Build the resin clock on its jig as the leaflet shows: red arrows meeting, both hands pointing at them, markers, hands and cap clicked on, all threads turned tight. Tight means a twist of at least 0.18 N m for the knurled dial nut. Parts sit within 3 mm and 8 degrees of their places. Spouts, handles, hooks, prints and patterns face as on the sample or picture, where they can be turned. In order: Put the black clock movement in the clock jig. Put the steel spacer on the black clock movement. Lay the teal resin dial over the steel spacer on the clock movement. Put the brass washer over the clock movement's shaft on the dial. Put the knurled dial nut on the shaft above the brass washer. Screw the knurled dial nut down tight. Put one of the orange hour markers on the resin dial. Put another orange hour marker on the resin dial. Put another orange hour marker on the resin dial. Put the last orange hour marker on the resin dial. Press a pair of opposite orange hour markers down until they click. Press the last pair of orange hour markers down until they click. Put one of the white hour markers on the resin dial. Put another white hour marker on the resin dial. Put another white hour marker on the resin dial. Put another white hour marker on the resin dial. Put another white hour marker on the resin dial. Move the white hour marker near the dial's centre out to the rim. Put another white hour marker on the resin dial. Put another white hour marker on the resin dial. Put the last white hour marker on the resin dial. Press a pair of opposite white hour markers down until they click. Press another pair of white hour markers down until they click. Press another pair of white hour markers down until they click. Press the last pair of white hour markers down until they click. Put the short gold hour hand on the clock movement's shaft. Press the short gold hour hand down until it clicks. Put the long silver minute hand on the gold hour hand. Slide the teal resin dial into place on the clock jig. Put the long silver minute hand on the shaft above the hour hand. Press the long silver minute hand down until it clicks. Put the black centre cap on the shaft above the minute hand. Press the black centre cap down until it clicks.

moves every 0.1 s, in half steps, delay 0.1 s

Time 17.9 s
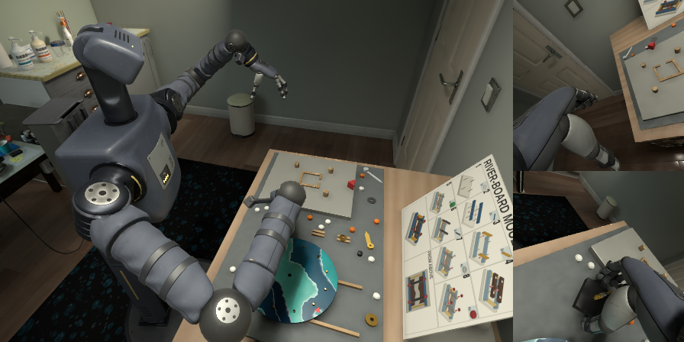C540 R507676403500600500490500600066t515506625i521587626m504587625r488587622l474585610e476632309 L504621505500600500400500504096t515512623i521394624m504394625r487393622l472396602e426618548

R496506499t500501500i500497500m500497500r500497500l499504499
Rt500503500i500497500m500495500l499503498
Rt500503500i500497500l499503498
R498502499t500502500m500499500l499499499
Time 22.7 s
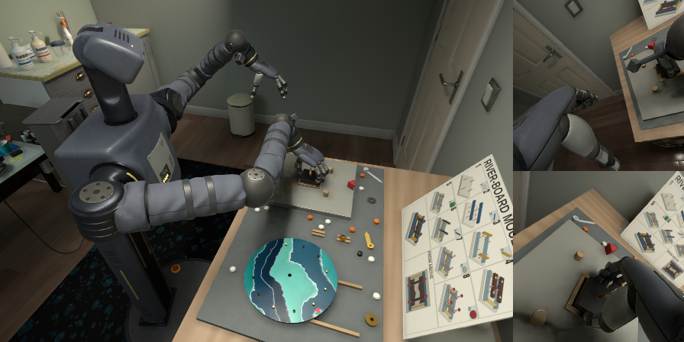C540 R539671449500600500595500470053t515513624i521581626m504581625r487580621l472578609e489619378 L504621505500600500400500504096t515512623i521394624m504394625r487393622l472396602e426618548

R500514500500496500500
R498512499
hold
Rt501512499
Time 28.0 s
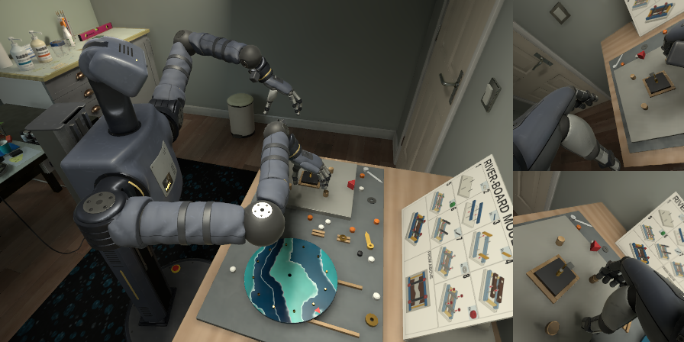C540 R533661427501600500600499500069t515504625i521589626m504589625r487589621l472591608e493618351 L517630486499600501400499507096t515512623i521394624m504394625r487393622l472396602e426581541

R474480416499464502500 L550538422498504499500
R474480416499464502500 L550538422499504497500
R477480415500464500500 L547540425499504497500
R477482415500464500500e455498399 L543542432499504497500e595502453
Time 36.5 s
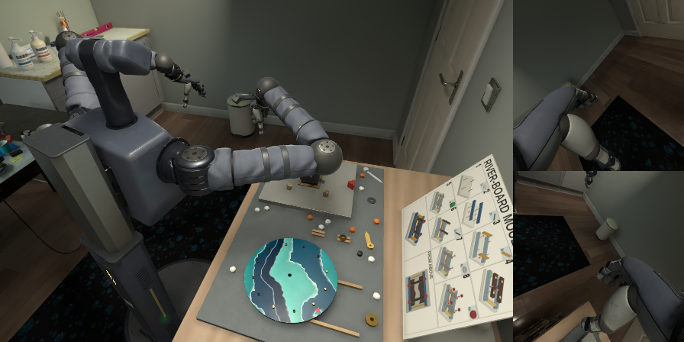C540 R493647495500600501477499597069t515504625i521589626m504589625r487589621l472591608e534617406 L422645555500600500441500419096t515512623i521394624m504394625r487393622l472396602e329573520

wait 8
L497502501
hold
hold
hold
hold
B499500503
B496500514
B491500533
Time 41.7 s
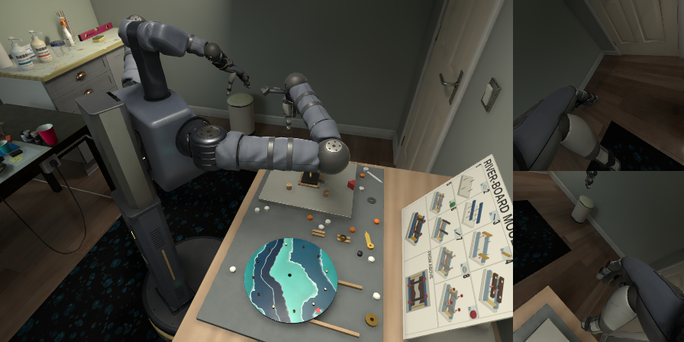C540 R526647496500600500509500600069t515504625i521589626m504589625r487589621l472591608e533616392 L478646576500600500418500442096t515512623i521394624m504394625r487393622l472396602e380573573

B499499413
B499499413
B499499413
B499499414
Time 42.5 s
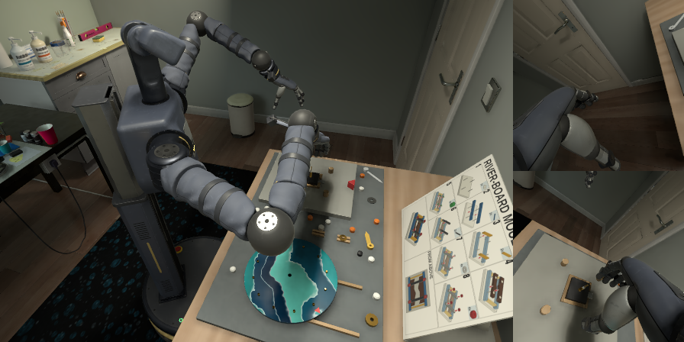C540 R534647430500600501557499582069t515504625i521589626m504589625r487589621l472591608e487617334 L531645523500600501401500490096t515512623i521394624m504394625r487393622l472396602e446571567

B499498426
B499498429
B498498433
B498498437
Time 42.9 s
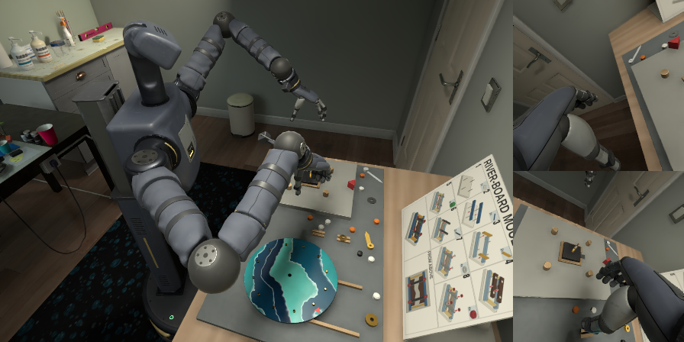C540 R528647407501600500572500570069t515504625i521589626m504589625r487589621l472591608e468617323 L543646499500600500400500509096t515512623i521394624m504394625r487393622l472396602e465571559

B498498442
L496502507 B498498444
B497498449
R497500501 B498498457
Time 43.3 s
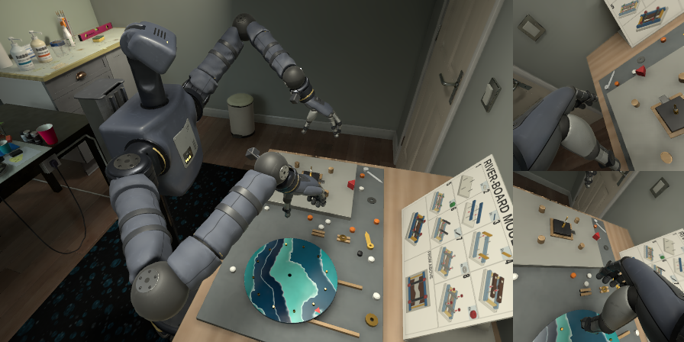C540 R518647384500600500584500555069t515504625i521589626m504589625r487589621l472591608e441617312 L551646472500600500404500528096t515512623i521394624m504394625r487393622l472396602e487571544

B499498465
B500498472
R499502504 L499502504 B499498480
B499498487
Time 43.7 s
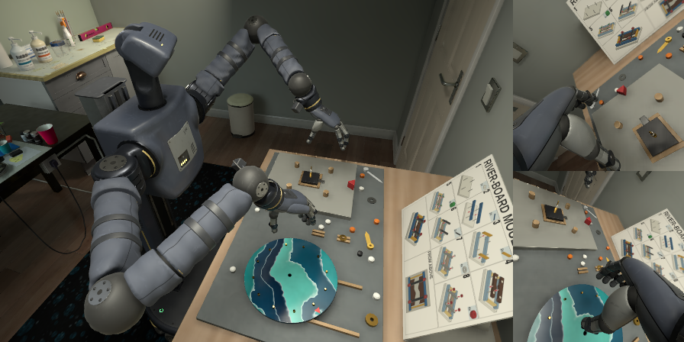C540 R511647373501600500589499546069t515504625i521589626m504589625r487589621l472591608e429617310 L552646457500600500407500537096t515512623i521394624m504394625r487393622l472396602e495571536

R497500503 L496500505 B500498493
R497500503
R499502502
R499502502500498500500
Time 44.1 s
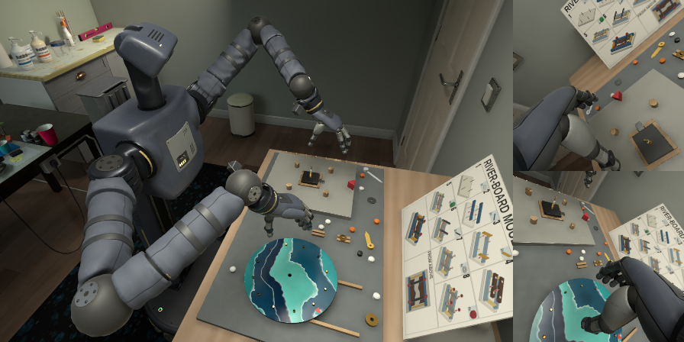C540 R510647371501600500590499544069t515504625i521589626m504589625r487589621l472591608e427617309 L552645454500600500408500539096t515512623i521394624m504394625r487393622l472396602e496571535

hold
hold
hold
hold
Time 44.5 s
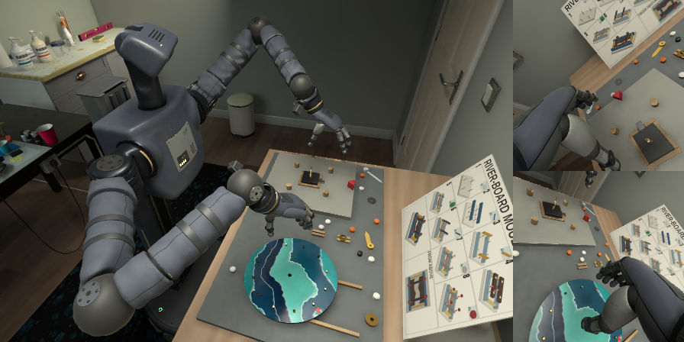C540 R510647372501600500589499545069t515504625i521589626m504589625r487589621l472591608e428617309 L552645455500600500408500539096t515512623i521394624m504394625r487393622l472396602e496571536

B500500500
L499500504
L503496511499496497500
L507490523497492497500
L511484537495488496500
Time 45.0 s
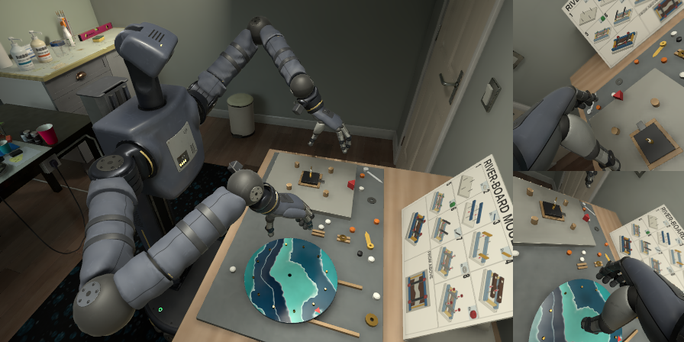C540 R510647371501600500589500545069t515504625i521589626m504589625r487589621l472591608e428617309 L553645456501600499407501537096t515512623i521394624m504394625r487393622l472396602e495571537

L516478549493484496500e484504524
L519476559490480493500e478504529
L521472566488476492500e474510536
L518472575485474493500e470518541
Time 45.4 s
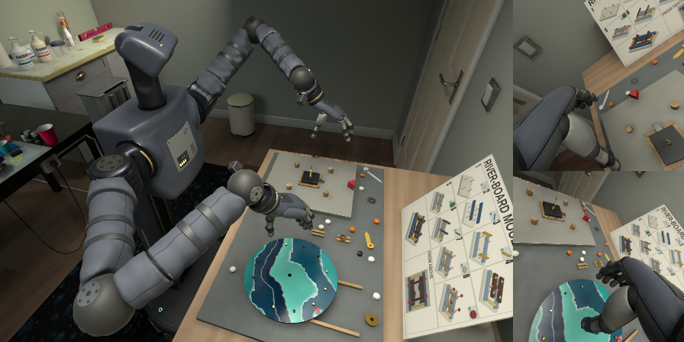C540 R510647372501600500589500545069t515504625i521589626m504589625r487589621l472591608e428617309 L557641465505600494404506527096t515512623i521394624m504394625r487393622l472396602e490572544

L518472581483472493500e466524546
L515476585480470491500e466530548
L511482583477470493500e465540550
L506488580475470494500e466550548
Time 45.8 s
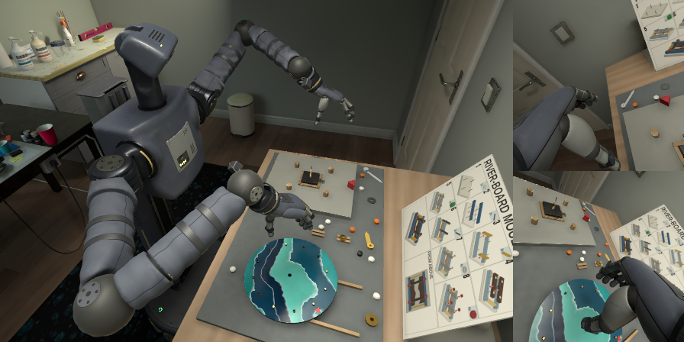C540 R510647372501600500589499545069t515504625i521589626m504589625r487589621l472591608e428617309 L561635481512598483401514506096t515512623i521394624m504394625r487393622l472396602e481579556

L503494575470470495500e467558544
L500502565470472497500e471564539
L499510556469474498500e482578530
L499518548470476501500e490596524
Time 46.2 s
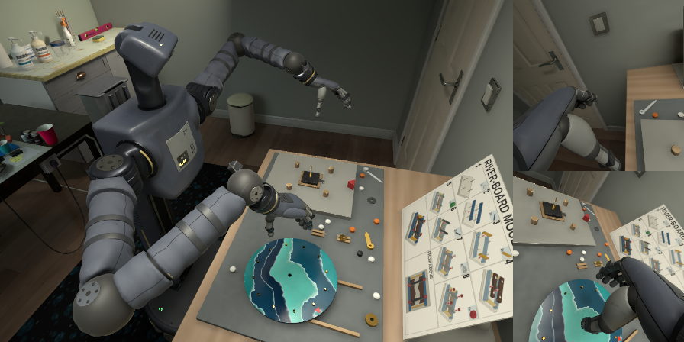C540 R510647372501600500589499545069t515504625i521589626m504589625r487589621l472591608e428617309 L563633496522591464403515479096t515512623i521394624m504394625r487393622l472396602e471600570

L502526532474480502500e501580511
L503538518479484506500e499512502
L501550517487488508500e508532501
L503546511493492508500e525586487
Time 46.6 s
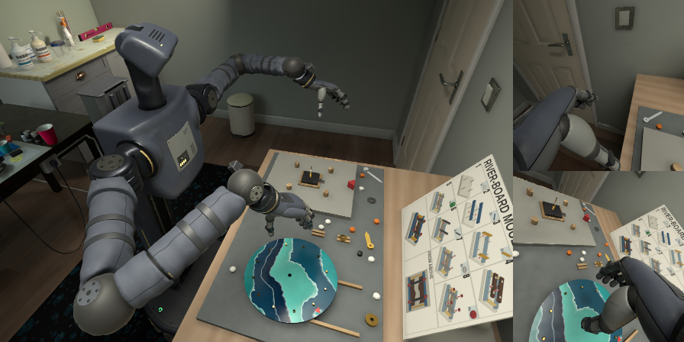C540 R510647372500600500589500545069t515504625i521589626m504589625r487589621l472591608e428617309 L566639500525584452407507464096t515512623i521394624m504394625r487393622l472396602e471614571

L507548492497498510500e545620470
L510550470505504512500e563622453
L512544449506510513500e577606437
L511532432510514514500e581578430
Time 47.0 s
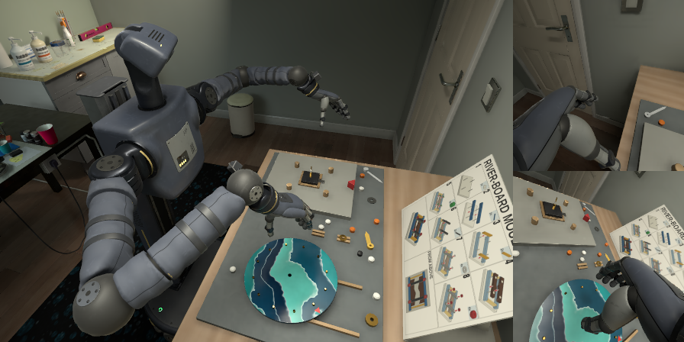C540 R510647372501600500589500545069t515504625i521589626m504589625r487589621l472591608e428617309 L569649497518585451407499463096t515512623i521394624m504394625r487393622l472396602e481634565

L507522420513518513500e584556422
L503510413516520509500e583538418
L499504411519522506500e579522416
L495494410522522505500e575510417
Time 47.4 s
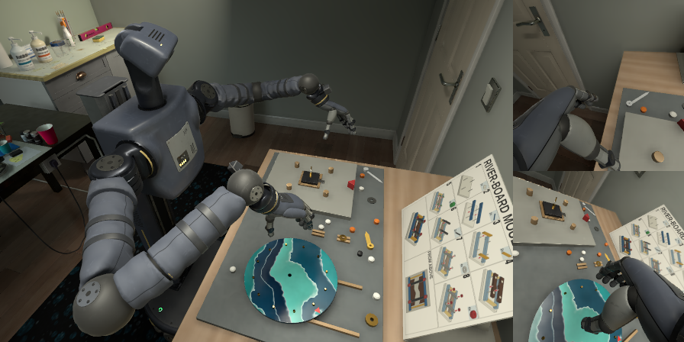C540 R510647372501600500589500545069t515504625i521589626m504589625r487589621l472591608e428617309 L570654479504591459403494476096t515512623i521394624m504394625r487393622l472396602e496641550

L490484413522522503500e572496414
L487478416523520501500e564486418
L485474424523520499500e557478422
L484472432521518499500e549474427
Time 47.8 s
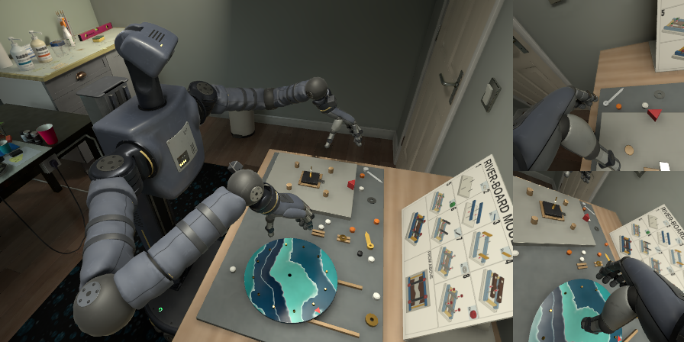C540 R510647371501600500589500545069t515504625i521589626m504589625r487589621l472591608e428617309 L568650461497597475401495491096t515512623i521394624m504394625r487393622l472396602e509638534

L483472442522516497500e540472433
L484474451520514496500e534470441
L484474457518512495500
L486478466514510496500
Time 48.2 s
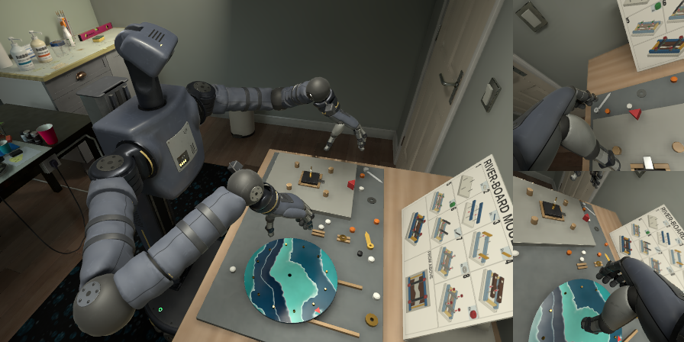C540 R510647371501600500589500545069t515504625i521589626m504589625r487589621l472591608e428617309 L566645451497599490400497501096t515512623i521394624m504394625r487393622l472396602e515633525

L487482475511506497500
L490486484509504497500
L493492489
L495498496503502499500
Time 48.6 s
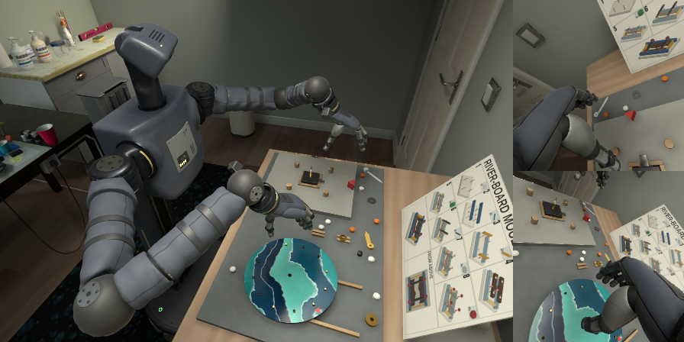C540 R510647371501600500589500545069t515504625i521589626m504589625r487589621l472591608e428617309 L563640445500600500400500506096t515512623i521394624m504394625r487393622l472396602e518629517

hold
hold
hold
hold
Lm500503500
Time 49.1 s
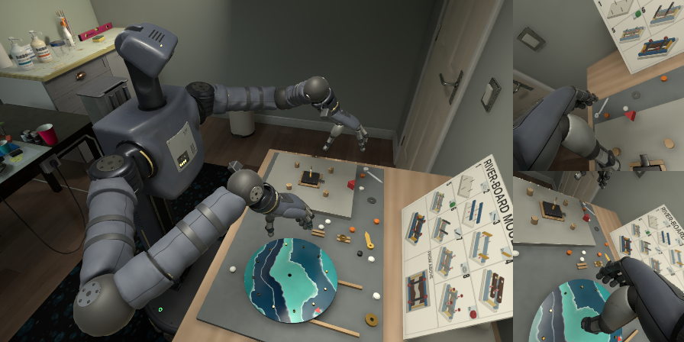C540 R510647372501600500589500545069t515504625i521589626m504589625r487589621l472591608e428617309 L563640445500600500400500507096t515512623i521394624m504394625r487393622l472396602e519629517

Li498500500m500520498r500513502l500503502
Li496500500m500547483r500546492l502524507
Li495500500m502556459r502561468l506556494
Lm502539454r503549450l507561465
Li498500500m502515467r502521455l505538454
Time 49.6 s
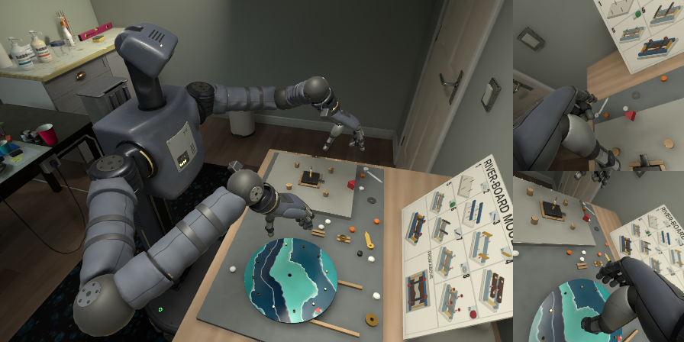C540 R510647372501600500589500545069t515504625i521589626m504589625r487589621l472591608e428617309 L563640445500600500400500507080t515512623i517394624m504441607r487439613l474424609e519629517

Lr501504475l502509465
Ll500499488
Lt500499500i500502500r500500497l500499495
R497498501500496500500 L501508496t500490501i500510501
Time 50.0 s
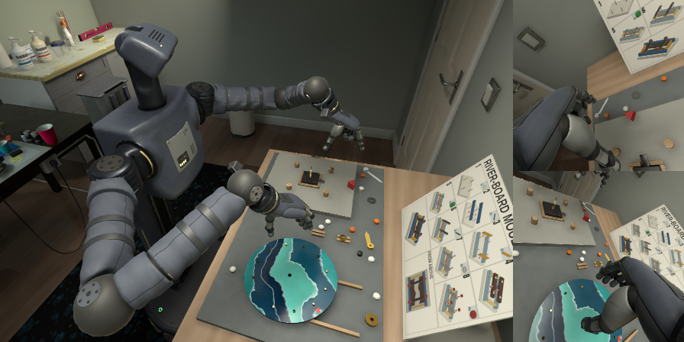C540 R510647371501600500589500545069t515504625i521589626m504589625r487589621l472591608e428617309 L563640445500600500400500507072t515512623i516395624m506456575r490460567l479461562e519629517

R499494502500492500500 L510520489498498499500t500487501i500512501
R503490503500484500500 L524540478496492501500t500486499i500515494
R503486503500476500500 L537560470494486500500t500488494i500514488
R505484504500470500500 L544572462494484498500t500487486i500513483e503528459
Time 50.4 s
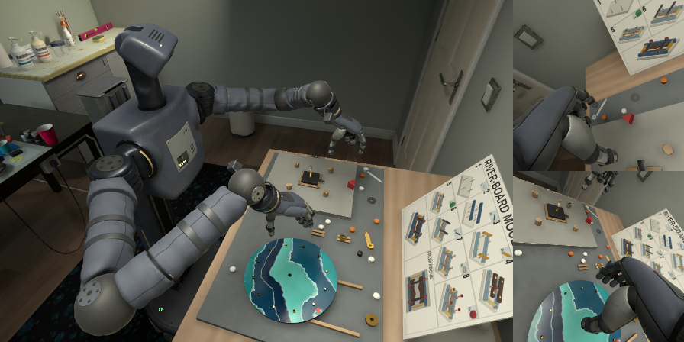C540 R510645372500600500585500553069t515504625i521589626m504589625r487589621l472591608e429617310 L567646442500600498400500503048t515497623i516412622m506456575r490460566l478461560e519633513

R505484504500468500500 L546574460494484498500t501489484i501511488e502526454
R505484504500468500500 L546574460492484498500t501490488i500504494e502526448
R503484503500470500500 L546576460492482499500t500495494i500503499e501526444
R503486503500476500500 L544574462492482499500
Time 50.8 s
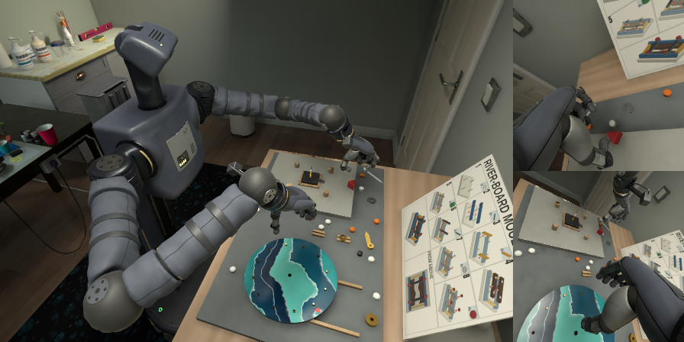C540 R512641372500600500571500571069t515504625i521589626m504589625r487589621l472591608e433616311 L578662433501600494400500491028t516483607i516424607m506456575r490460566l478461560e519638504

R504488501500484500500 L543572464492484498500t500498500i500502500l501500499
R501492503500492500500 L533560471494488498500t500500501i500501500
R497496501500496500500 L521542480t500498500i500503499
R496500501 L509522490t500499500i500500501
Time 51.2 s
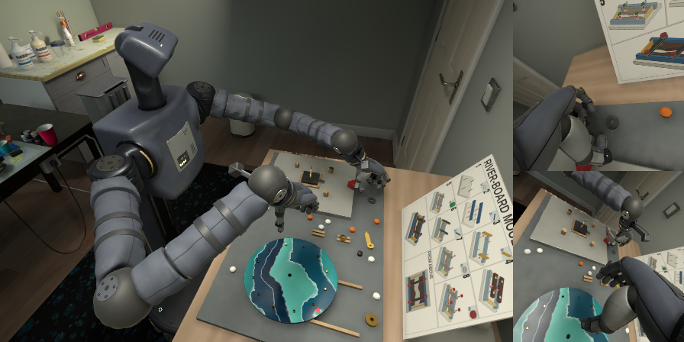C540 R513639373500600500563500578069t515504625i521589626m504589625r487589621l472591608e435616312 L586675425501599490402499480025t516481607i516426607m506456575r490460566l479461560e518642495

L501510498i500499500
hold
Lt500501500
L497500501
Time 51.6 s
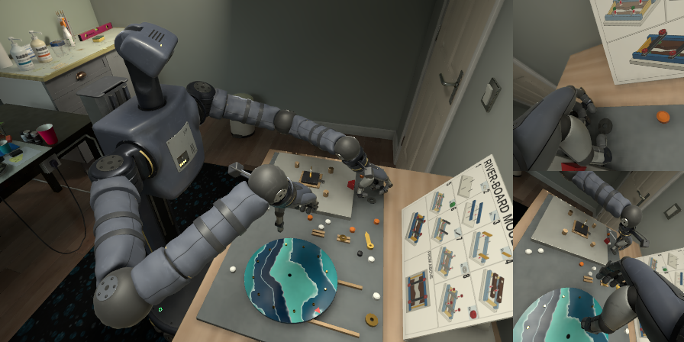C540 R513639373500600500562500578069t515504625i521589626m504589625r487589621l472591608e435616312 L587678424502599489402500480025t516481607i516426607m506456575r490460566l479461559e518643494

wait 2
L497508501
L497518501
L497524501
L499522502501500498500
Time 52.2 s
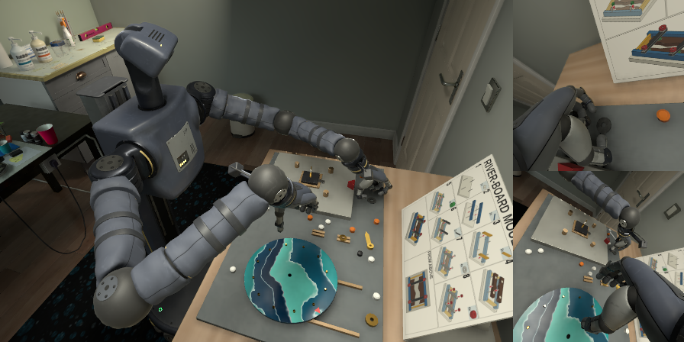C540 R513639373500600500562500578069t515504625i521589626m504589625r487589621l472591608e435616312 L587680424502599489402499480025t516481607i516426607m506456575r490460566l479461559e518643494

L497520501
L496516501
hold
L497502501
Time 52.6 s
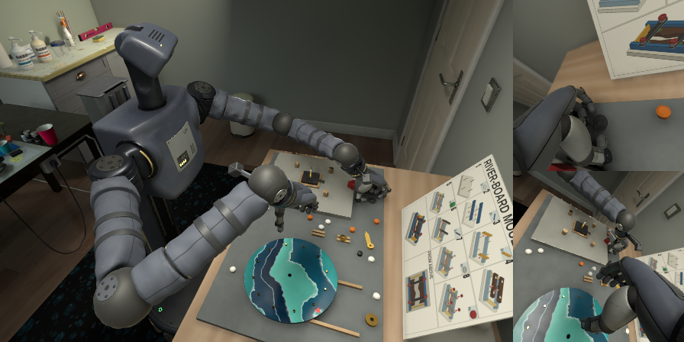C540 R513639373500600500562500578069t515504625i521589626m504589625r487589621l472591608e435616312 L587683425502599490402500480025t516481606i516426607m506456575r490460566l479461559e517645494

hold
hold
L497504501
L497506501
Lt501500500
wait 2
Lt501492500i501508500
Lt500497500i500501500
Lt500497499i500503499m500500498r500500498l500500499
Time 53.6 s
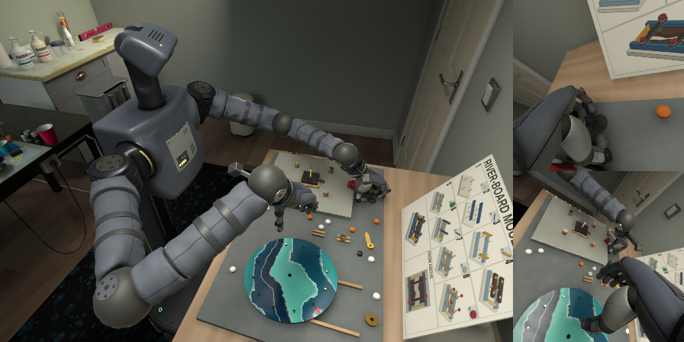C540 R513639373500600500562500578069t515504625i521589626m504589625r487589621l472591608e435616312 L587683425502599490402500481021t517479606i517429607m506456575r490460566l479461559e517646494

Lt500495499i500504498m500500497r500500497l500500497
Lt501494499m500500497r500500497l501500497
Li501504499m500500497r500500497
Lt501495500i501503500m500500497r500500497l501499497
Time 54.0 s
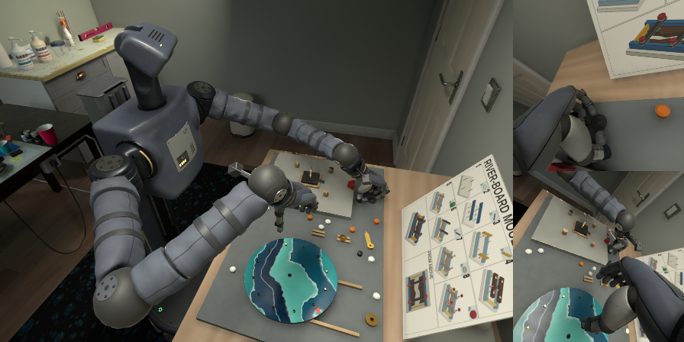C540 R513639373500600500562500578069t515504625i521589626m504589625r487589621l472591608e435616312 L587684424502599490402500480015t517475605i518433606m506456571r490460563l479461557e517646494

Lt500496500i500503500m500500497r500500497
Lt500496500i500503500m500500497r500500497l500500498
Lt500495499i500504499m500500497r500499497l500500498
Lt501494499i501505499m500500497l500500498
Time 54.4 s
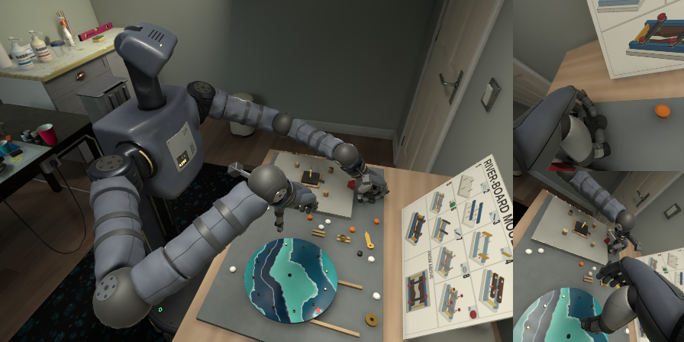C540 R513639373500600500562500578069t515504625i521589626m504589625r487589621l472591608e435616312 L587684424502599490402500480012t517472605i518434606m506456567r490460559l479460554e517646494

L499504502m500500497r500499498l500499498
Lm500500497r500499498
Lm500499498l500499499
Lm500499498r500499499l500499499
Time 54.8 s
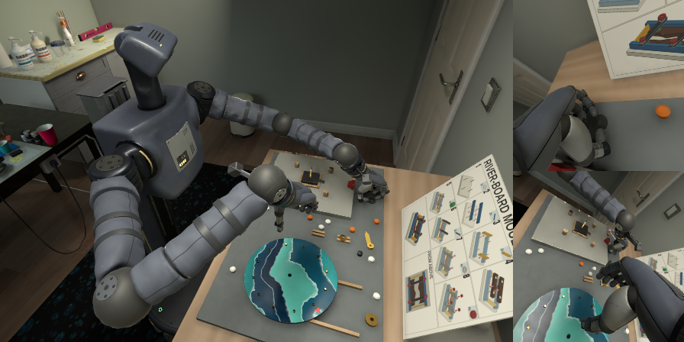C540 R513639373500600500562500578069t515504625i521589626m504589625r487589621l472591608e435616312 L587683424502599490402500480012t517472606i518434607m506455563r490459557l478459551e517646494

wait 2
Lr499498499
L499502502
L499498502
L499494502
L497490501
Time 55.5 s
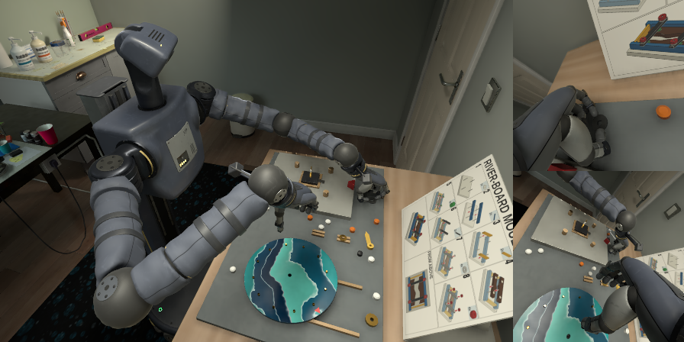C540 R513639373500600500562500578069t515504625i521589626m504589625r487589621l472591608e435616312 L588683425502599490402500480012t517472606i518434607m506455562r490457556l478459551e517645494

L493480502500502500500t500494497i501506498
L488468505500506500500
L482452509500514500500
L475436513500526500500e509470530
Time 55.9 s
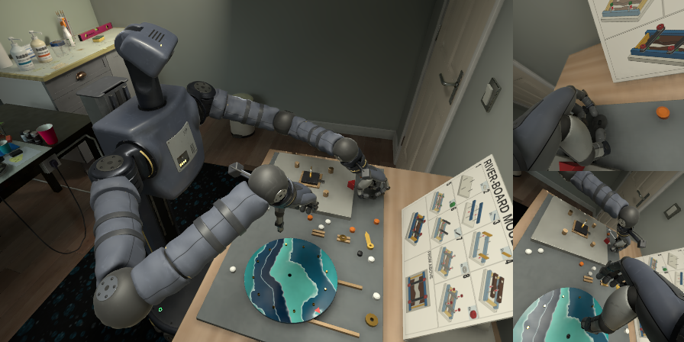C540 R513639372500600500562500578069t515504625i521589626m504589625r487589621l472591608e435616312 L586678425502599490401500483012t517472606i518434607m506455562r490457556l478459551e518644495

L465428518500534500500e507470544
L450432524500538500500
L438448530500538500500
L430464536499538502500
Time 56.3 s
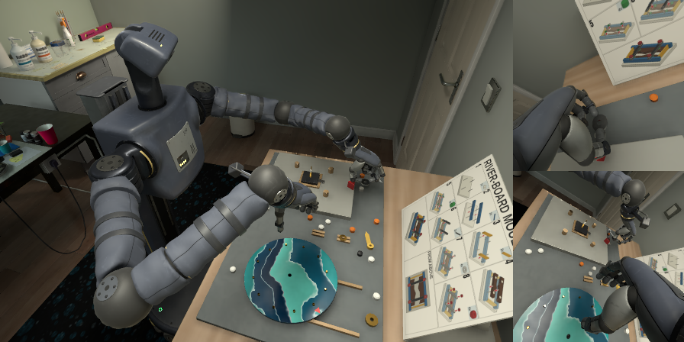C540 R513639373500600500562500578069t515504625i521589626m504589625r487589621l472591608e435616312 L576663430500599490401501512012t517472606i518434607m506455562r490457556l478459551e518639510

L423480538499538502500
L420492539499540502500
L418500541501540503500
L418502541501538503500
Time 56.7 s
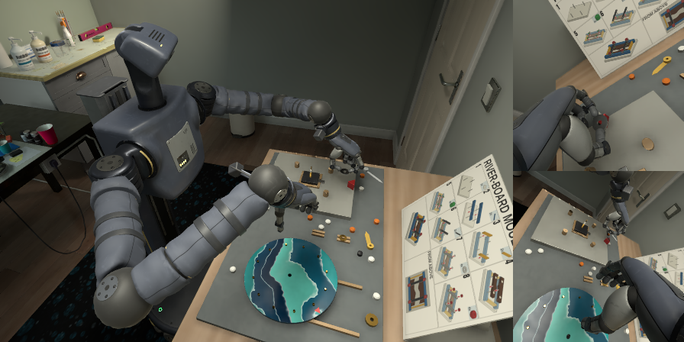C540 R513639373500600500562500578069t515504625i521589626m504589625r487589621l472591608e435616312 L560660438496599491408500539012t517472606i518434607m506455562r490457556l478459551e513640526

L418502539499538502500e468496565
L420504539500538500500
L428508536500528500500
L443510528499514502500
